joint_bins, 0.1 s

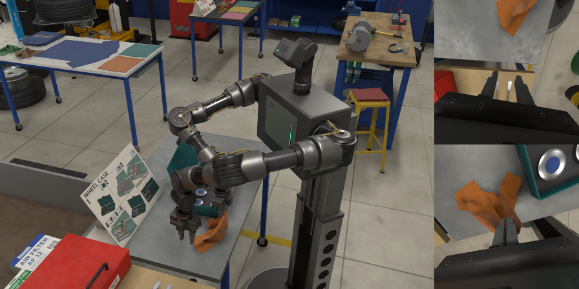R joints 81 4 -124 114 -61 -22 65, 343 -79 944, 0 0 -100, -74 -67 0, 3. L joints 93 -2 -127 76 -55 11 29, 547 48 1006, -1 0 -100, -62 79 1, 36. Torso joints 933. Base. Camera 881 1136 2168, -33 -77 -54, -91 40 -2

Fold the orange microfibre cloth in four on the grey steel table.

126 128 128 128 127 126 135 0 123 125 132 122 123 126 112 84 130 128 128 128
